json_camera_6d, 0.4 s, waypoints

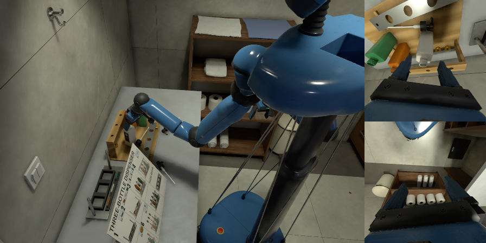R 449 -32 1566, -16 58 80, -97 6 -24, 94. L -276 13 1434, -38 51 78, -55 55 -63, 67. Base. Camera 1979, 2 -74 -67
{"right": {"position": [0.449, -0.032, 1.566], "rotation": [0.194, 0.810, -0.554, -0.968, 0.065, -0.244], "gripper": 0.094}, "left": {"position": [-0.276, 0.013, 1.434], "rotation": [0.745, 0.664, -0.071, -0.551, 0.551, -0.627], "gripper": 0.067}, "base": [0.000, 0.000, 0.000]}

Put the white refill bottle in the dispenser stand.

{"right": {"position": [0.449, -0.032, 1.566], "rotation": [0.194, 0.810, -0.553, -0.968, 0.065, -0.244], "gripper": 0.094}, "left": {"position": [-0.297, 0.040, 1.481], "rotation": [0.748, 0.659, -0.077, -0.551, 0.552, -0.626], "gripper": 0.067}, "base": [0.000, 0.000, 0.000]}
